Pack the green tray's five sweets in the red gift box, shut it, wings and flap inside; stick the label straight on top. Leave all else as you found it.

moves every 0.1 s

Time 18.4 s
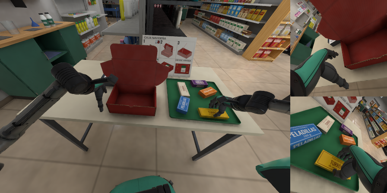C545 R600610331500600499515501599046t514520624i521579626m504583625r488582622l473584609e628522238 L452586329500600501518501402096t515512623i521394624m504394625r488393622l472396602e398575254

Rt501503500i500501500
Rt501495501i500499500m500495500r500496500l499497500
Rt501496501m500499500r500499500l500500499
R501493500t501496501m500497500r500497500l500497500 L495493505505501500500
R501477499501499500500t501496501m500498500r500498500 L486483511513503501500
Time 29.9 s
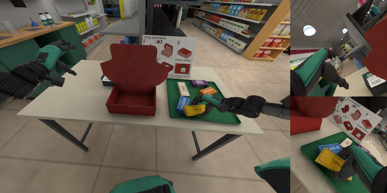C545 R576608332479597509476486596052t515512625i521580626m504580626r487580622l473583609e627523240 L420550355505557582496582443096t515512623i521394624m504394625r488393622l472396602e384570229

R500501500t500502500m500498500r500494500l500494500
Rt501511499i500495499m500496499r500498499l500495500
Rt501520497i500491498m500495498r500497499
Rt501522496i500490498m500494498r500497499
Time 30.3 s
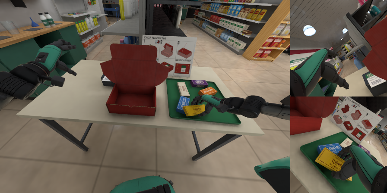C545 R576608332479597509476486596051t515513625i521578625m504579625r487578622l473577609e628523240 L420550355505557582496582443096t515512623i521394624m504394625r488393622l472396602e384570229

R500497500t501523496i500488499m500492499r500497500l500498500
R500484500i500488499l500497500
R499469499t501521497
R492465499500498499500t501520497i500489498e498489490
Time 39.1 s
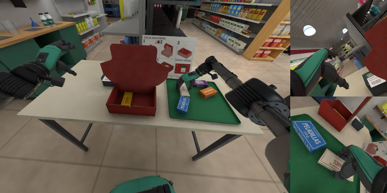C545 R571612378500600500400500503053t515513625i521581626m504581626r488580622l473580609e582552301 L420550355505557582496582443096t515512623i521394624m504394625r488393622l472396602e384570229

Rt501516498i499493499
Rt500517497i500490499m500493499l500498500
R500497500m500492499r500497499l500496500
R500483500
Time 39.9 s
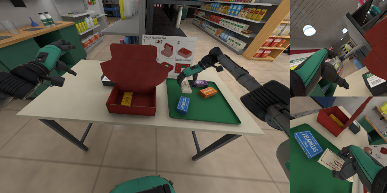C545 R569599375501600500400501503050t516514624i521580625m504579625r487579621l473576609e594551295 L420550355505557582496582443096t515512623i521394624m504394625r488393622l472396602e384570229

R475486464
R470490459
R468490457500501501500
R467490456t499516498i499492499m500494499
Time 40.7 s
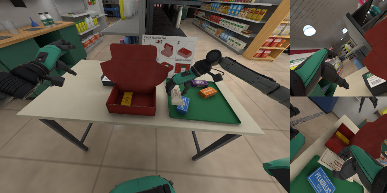C545 R542590342500600500400500504050t515514624i521579625m504579625r487579621l473576609e614550276 L420550355505557582496582443096t515512623i521394624m504394625r488393622l472396602e384570229

R461495482
R460496491
R460497497500500500500
R458497502t499514498m500495499
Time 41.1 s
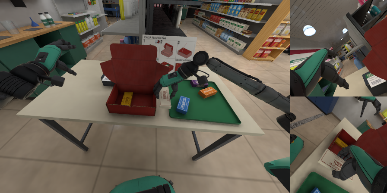C545 R525589337500600500400500504050t515514624i521580626m504579625r487579621l473576609e609553282 L420550355505557582496582443096t515512623i521394624m504394625r488393622l472396602e384570229

R456498506
R455499508i500494499
R456499508e469504523
R456499508e468501521
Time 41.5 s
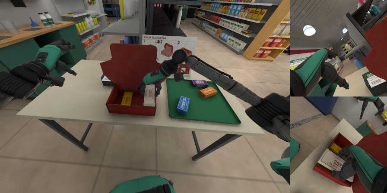C545 R506589340500600500400501504050t515514624i521580625m504579625r487579621l473576609e595557292 L420550355505557582496582443096t515512623i521394624m504394625r488393622l472396602e384570229

R456498508500501501500
R455498508
R455499508
R456499508
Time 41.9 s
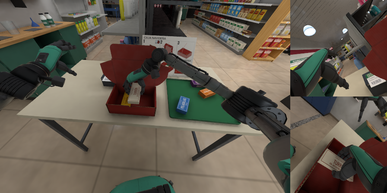C545 R487589343500600499400500505050t515514624i521580625m504579625r487579621l473576609e579558300 L420551355505557582496582443096t515512623i521394624m504394625r488393622l472396602e384570229

R457500508
R471499505
R488499502
hold
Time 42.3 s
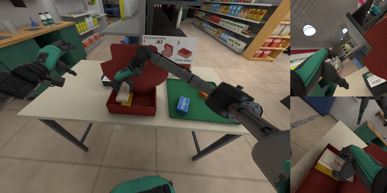C545 R475589345500600499400501505050t515514624i521580625m504580625r487579621l473576609e568557304 L420551355505557582496582443096t515512623i521394624m504394625r488393622l472396602e384570229

hold
hold
hold
R501514504
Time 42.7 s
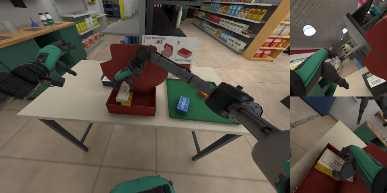C545 R475589346500600500400500505050t515514624i521580625m504580625r487579621l473576609e568557304 L420551355505557582496582443096t515512623i521394624m504394625r488393622l472396602e384570229

R501529507500499500500
R501537505
R501535502t500511499i500495500m500496499r500498500e500511496
R500527500t500504500i500498500m500499500r500499500
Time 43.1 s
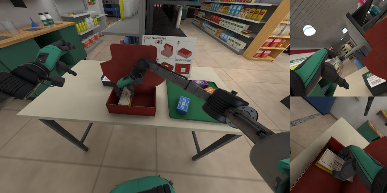C545 R475603348500600499400500504050t515514624i521580625m504580625r487579621l473576609e567562302 L420551355505557582496582443096t515512623i521394624m504394625r488393622l472396602e384570229

R500516499t500499500i500501500m500501500r500501500l500501500
R500508499t500499500i500501500m500501500l500502500
Rt500499500i500502500m500502500r500502500l500503500
R500501500t500498500i500503500m500503500r500503500l500503500
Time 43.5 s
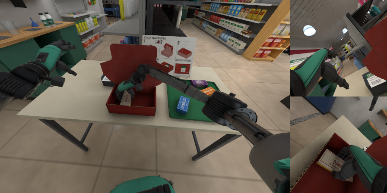C545 R475608348500600500400500504054t515512624i521581625m504581626r487581621l473578609e567564301 L420550355505557582496582443096t515512623i521394624m504394625r488393622l472396602e384570229

Rt500494500i500506500m500506500r500506500l500507500
R500500500t500493500i500506500m500506500r500507500l500511500
Rt500495500i500504500
Rl500505499
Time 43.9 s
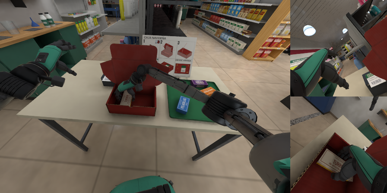C545 R475608348500600500400500504066t515506624i521587625m504587626r487588621l472589609e567564301 L420551355505557582496582443096t515512623i521394624m504394625r488393622l472396602e384570229

hold
R500488500
R500468499
R504456499
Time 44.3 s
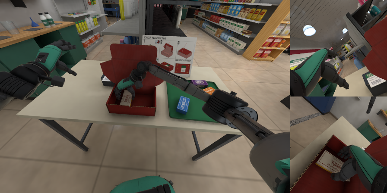C545 R475602348500600500400500504067t515505624i521588625m504588626r487588621l473586610e567562302 L420551355505557582496582443096t515512623i521394624m504394625r488393622l472396602e384570229

R510458498500501500500l499504499
R522469498500503500500t500499500i500501500m500501500r500501500l499505499
R537483497500505500500e534493493
R547494496500506500500t500499500i500502500m500502500r500502500l500503499e543496487
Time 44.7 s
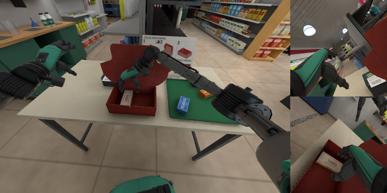C545 R484589347500600500400500508068t515505624i521588625m503588625r487589621l473589609e576557302 L420551355505557582496582443096t515512623i521394624m504394625r488393622l472396602e384570229

R551497495499506500500t500499500
R551497496499506500500t500498500i500502500m501502500r500502500l500503499
R550497496499507499500
R550498496500507499500t500498500i500502500m500502500r500502500l500502499
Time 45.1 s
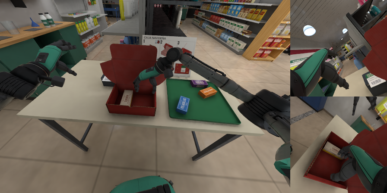C545 R505587345500600500402500518072t515503624i521590625m504590625r487591621l473592608e594556293 L420551355505557582496582443096t515512623i521394624m504394625r488393622l472396602e384570229

R550499495500506500500
R550501496499506500500t500498500i500502500m500502500
R549503497499507499500i500501500
R548506498499507499500t500499500e529485472
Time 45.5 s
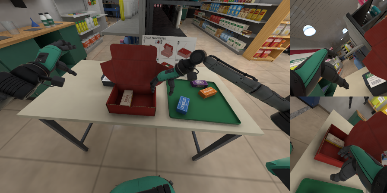C545 R527588344500600500404500528076t515501624i521592625m504592625r487592621l473591609e609553281 L420551355505557582496582443096t515512623i521394624m504394625r488393622l472396602e384570229

R546508498500506500500
R545510498500506500500
R545512498500506500500
R545514499499506500500
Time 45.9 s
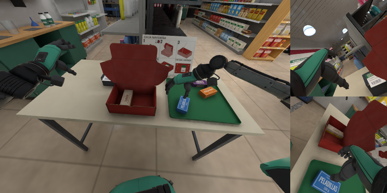C545 R544591343500600500407499536076t515501624i521592625m504592625r487592621l473591609e619546268 L420550355505557582496582443096t515512623i521394624m504394625r488393622l472396602e384570229

R545515499499506499500
R534512500500505499500
R517505500
hold
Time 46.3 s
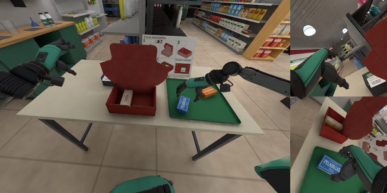C545 R561596342500600500410500543076t515501624i521592625m504592625r487592621l473591609e623541261 L420550355505557582496582443096t515512623i521394624m504394625r488393622l472396602e383570229

hold
hold
hold
R499514501
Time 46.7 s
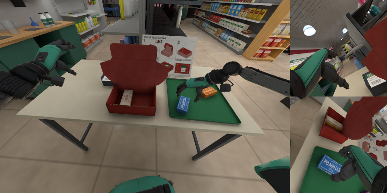C545 R561596342500600500410500543076t515501624i521592625m504592625r487592621l473591609e623541261 L420550355505557582496582443096t515512623i521394624m504394625r488393622l472396602e384570229

R499528502
R499531502
R500525501t500502500i500498500m500497500r500497500l499497501
R500518500t500508500i500492500m500492500r500491500l499495501
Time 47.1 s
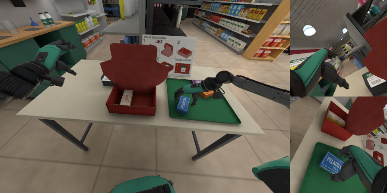C545 R560608343500600500410500543076t515501624i521592625m504592625r487592621l473590609e622545263 L420550355505557582496582443096t515512623i521394624m504394625r488393622l472396602e384570229

R501512499t500512500i500488500m500488500r500488500l499496500
R500506500t500511500i500489500m500489500r500495500l500500499
R500502500t500504500i500499500m500499500r500496500l499499498
Rt501509499i500497499m500499499r500496500l499498498
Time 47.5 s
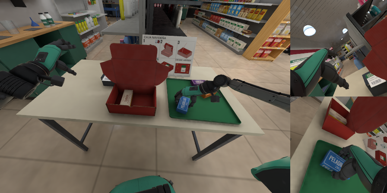C545 R561611343500600500410500543056t515511625i521582626m504581626r487582621l473583611e622546263 L420550355505557582496582443096t515512623i521394624m504394625r488393622l472396602e384570229

Rt501516498i499494499m500498499
Rt501516498i499492499m500496499r501498500
Rt500517498i500490500m500493500r501497500l500498500
R500497500t500517498i500489499m500493499l500497500
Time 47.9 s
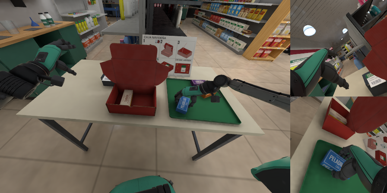C545 R561611343500600500410500543053t516513624i521582625m504582625r487581622l472580609e622546263 L420550355505557582496582443096t515512623i521394624m504394625r488393622l472396602e384570229

R500483500
R498468500i500490499
R492462499500499500500t500517498i500491499m500495499
R482465498500497500500t500516498i500492499
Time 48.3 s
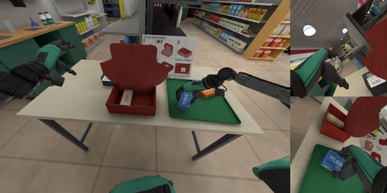C545 R559601343500600500409500542053t516513624i521581625m504581625r488581622l472578609e622543262 L420550355505557582496582443096t515512623i521394624m504394625r488393622l472396602e384570229

R468471499500494500500t499515498
R457477500500492500500m500496499e486513524
R450482501500491500500i500493500r500498500e481514530
R449486502500491501500t500514499
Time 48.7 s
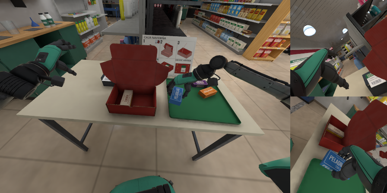C545 R542591343500600500405500532053t515513624i521581625m504581625r488581622l472578609e617548272 L420550355505557582496582443096t515512623i521394624m504394625r488393622l472396602e384570229

R453491502500492501500
R458494503500493500500t500514498
R459496504500492500500
R458498504500492500500
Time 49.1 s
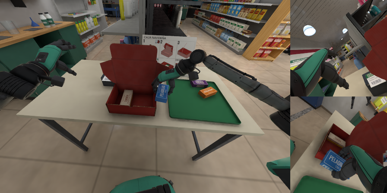C545 R523588344500600500402500521053t515513624i521581626m504581625r487581622l472578609e606554284 L420550355505557582496582443096t515512623i521394624m504394625r488393622l472396602e384570229

R457499504500492501500
R456499505501493501500
R456499504501493500500t500515498i500492499e466502522
R459498504501493500500e467499520
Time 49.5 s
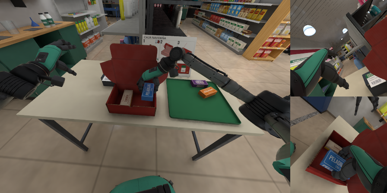C545 R504588346500600500400500509053t515513624i521581626m504581625r487581622l472578609e591557295 L420550355505557582496582443096t515512623i521394624m504394625r488393622l472396602e384570229

R474498502
R491500500
R500499500500500501500
hold
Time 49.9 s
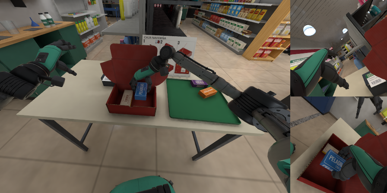C545 R498588347500600500400500506053t515513624i521581625m504581625r487581622l472578609e586557298 L420551355505557582496582443096t515512623i521394624m504394625r488393622l472396602e384570229

hold
R500520501500499500500
R501540503
R501548503500499500500
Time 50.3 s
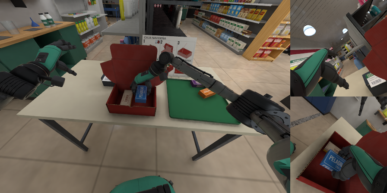C545 R498597348500600499400500505053t515513624i521581625m504581625r487581622l472578609e586560297 L420550355505557582496582443096t515512623i521394624m504394625r488393622l472396602e384570229

R501544502t500511499i500494500m500497500
R500532500t500504500i500498500m500499500r500499500
R500518499t500499500i500501500m500501500r500501500l500501500
R500507500t500499500i500501500m500501500r500502500l500502500
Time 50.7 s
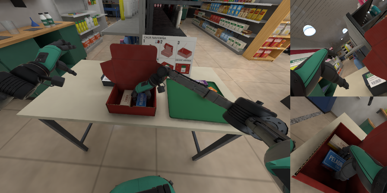C545 R498611348500600500400500504055t515511624i521582626m504582625r487581622l472578609e585565295 L420550355505557582496582443096t515512623i521394624m504394625r488393622l472396602e384570229

R500503499t500498500i500502500m500502500r500502500l500503500
R500501500t500498500i500503500m500503500r500503500l500503500
R500501500t500494500i500506500m500506500r500506500l500507500
Rt500494500i500506500m500506500r500507500l500511499
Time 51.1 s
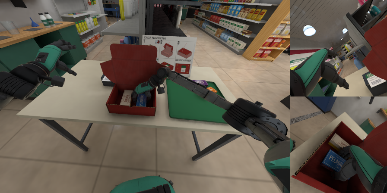C545 R498612348500600500400500504062t515509624i521585626m504585625r487585622l472582609e584566294 L420550355505557582496582443096t515512623i521394624m504394625r488393622l472396602e384570229

hold
R500496499
R500477499e503489504
R501457500
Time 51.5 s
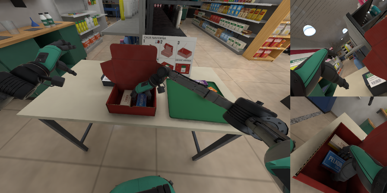C545 R498608348500600500400500504070t515504624i522589626m504589625r487590622l472591608e585564295 L420551355505557582496582443096t515512623i521394624m504394625r488393622l472396602e384570229

R504450499
R509455498500501500500m500501500
R523469497500508499500
R539483495500514499500t500499500i499501500m500501500r500501500l500501500
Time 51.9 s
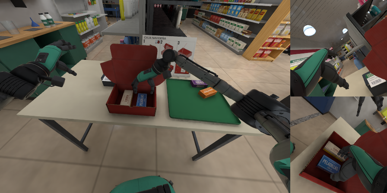C545 R503590348500600500400500509071t515504624i522589626m504590625r487590622l472591608e590558295 L420551355505557582496582443096t515512623i521394624m504394625r488393622l472396602e384570229

R549492493499517500500
R552496492499518501500t500499500i500502500m500501500r500502500l500502500e545487468
R552497492500518500500
R552497493500518499500t500499500i500502500m500502500
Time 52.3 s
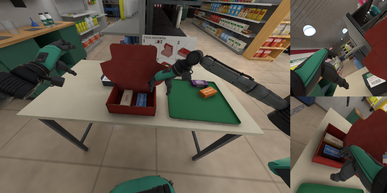C545 R524588345500600501406499535073t515503624i521591626m504591625r487592622l472593608e608552282 L420550355506557582496582443096t515512623i521394624m504394625r488393622l472396602e383570229

R550497496499518500500
R549498500499517500500t500499500r500501500l500502499
R547499506499517500500t500499500
R544501513500517500500
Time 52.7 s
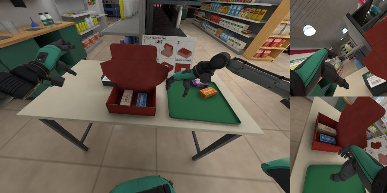C545 R543587344500600500417500555075t515502624i521592626m504592625r487592622l473592608e620545268 L420550355505557582496582443096t515512623i521394624m504394625r488393622l472396602e384570229

R540502520500517500500
R538503526500517500500
R536505531500517499500
R535505534500517499500
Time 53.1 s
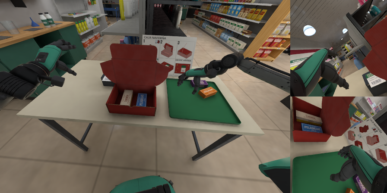C545 R562588355500600500436500577075t515502624i521592626m504592625r487593622l473591608e622543265 L420550355505557582496582443096t515512623i521394624m504394625r488393622l472396602e384570229

R535505535500516500500
R535505535500516500500
R534505535500517500500
R534505535501517500500e490505516
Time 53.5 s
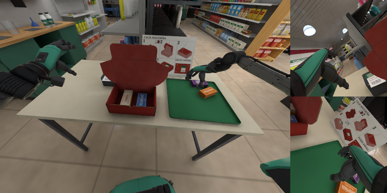C545 R577591370499600499456501590076t515502624i521592626m504592625r487593622l473591608e618546270 L420550355505557582496582443096t515512623i521394624m504394625r488393622l472396602e384570229

R534505535501517499500e489504517
R534505536501517499500
R534506536500517500500
R534505536501517500500
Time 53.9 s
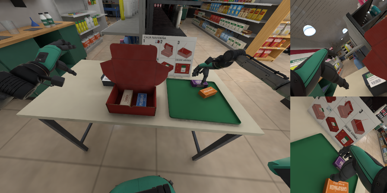C545 R592593385499600499480501598076t515502624i521592626m504592625r487593622l473591608e612549279 L420550355505557582496582443096t515512623i521394624m504394625r488393622l472396602e384570229

R534505536501517499500
R532505533501516499500
R519503521501510499500
hold
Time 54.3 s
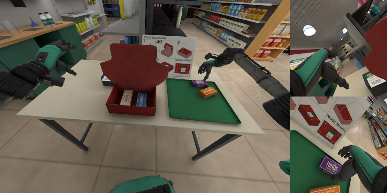C545 R605596397499600499501501600076t515502624i521592626m504592625r487593622l473591608e602549289 L420550355505557582496582443096t515512623i521394624m504394625r488393622l472396602e384570228

hold
hold
hold
hold
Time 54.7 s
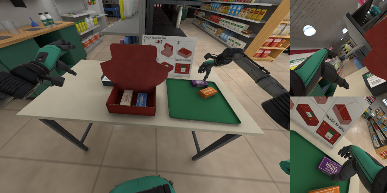C545 R605595398500600500502500600076t515502624i521592626m504592625r487593622l473591608e602549289 L420550355505557582496582443096t515512623i521394624m504394625r488393622l472396602e384570229

R501515499500499500500
R503529498500498500500
R502531499
R500524500500499500500t500503500i500498500m500497500r500498500l500497501
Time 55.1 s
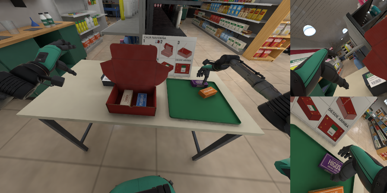C545 R605604397500600500500500600076t515502624i521592626m504592625r487593622l473591608e601553289 L420550355505557582496582443096t515512623i521394624m504394625r488393622l472396602e384570229

R500518500t500508500i500492500m500492500r500492500l500495501
R500512500t500512500i500489500m500488500r500489500
R500507499t500511500i500489500m500490500r500489500
Rt500505500i500499500m500499500r500495500l499498499
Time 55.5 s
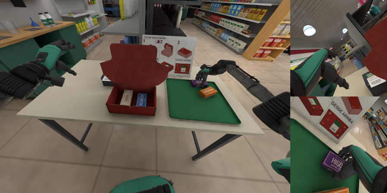C545 R605610397500600500499500600056t515511624i521582626m504582625r487583622l474583611e600555290 L420550355505557582496582443096t515512623i521394624m504394625r488393622l472396602e384570229

R500500500t500509500i500498500m500499500r500497500l499498498
Rt501516498i500495499m500497499
Rt501516498i500493499
Rt501518497i500491499m500494499r500497499l500499500
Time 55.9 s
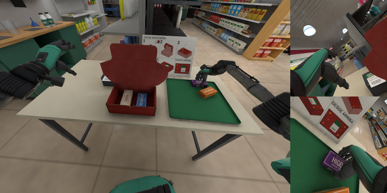C545 R605611397500600500499500600053t516514624i521582625m504582625r487582622l473581609e600555290 L420550355505557582496582443096t515512623i521394624m504394625r488393622l472396602e384570229

R500497500i500490499m500493499l500497500
R500482500
R499467499
R492463492500497500500t499517497e514487492
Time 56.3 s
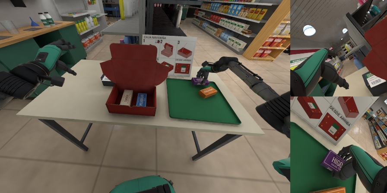C545 R605604397500600500499500600053t516514624i521582625m504582625r487581621l473578609e601553289 L420550355505557582496582443096t515512623i521394624m504394625r488393622l472396602e384570228

R483470485500492500500e518490486
R471480476500487500500e522494479
R462489468500483500500
R458493464499481500500t499516498m500494499
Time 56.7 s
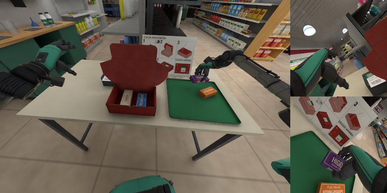C545 R594595388501600501482500598053t516514624i521582625m504581625r487581621l473578609e611549280 L420550355505557582496582443096t515512623i521394624m504394625r488393622l472396602e384570229

R457494463499481501500
R456493463499481501500i500491499r501497500
R457493463500481500500t499515498m501495499
R457494464500480500500i500492499
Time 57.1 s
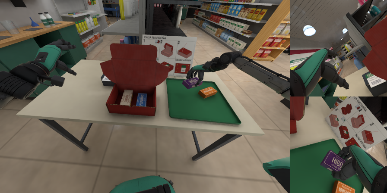C545 R576592373501600501456500590053t515513624i521581625m504581625r488581622l473578609e617547272 L420550355505557582496582443096t515512623i521394624m504394625r488393622l472396602e384570229

R457494464499480500500i500493500
R457494464499481501500
R457494464499481501500
R456494465499481500500
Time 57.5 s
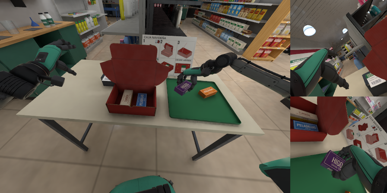C545 R558590357500600501433500574053t515513624i521581625m505581625r488581622l473578609e619546269 L420550355505557582496582443096t515512623i521394624m504394625r488393622l472396602e384570229

R456494467499481500500e498500504
R455494472499481501500
R454495479500481501500
R454497486500482500500
